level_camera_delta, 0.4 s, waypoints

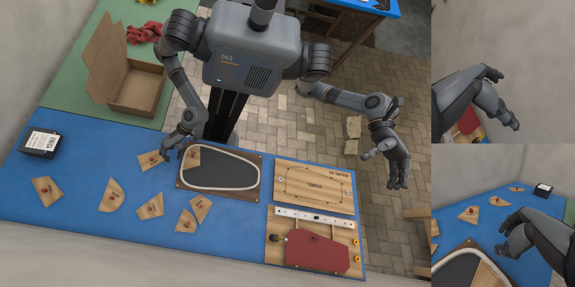R -74 897 285, 10 88 -47, -98 0 -20, 30, tips 17 24 124, 26 70 125, 6 70 124, -13 40 66. L 543 502 144, -65 11 -75, -75 -2 66, 96, tips 17 13 122, 29 -106 123, 6 -107 125, -18 -107 121. Base. Camera 992, 12 92 37, 99 -13 0

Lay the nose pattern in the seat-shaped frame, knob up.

R371500436498482500500t500500500i500500500m500500500r500500500 L500500500 B500500500
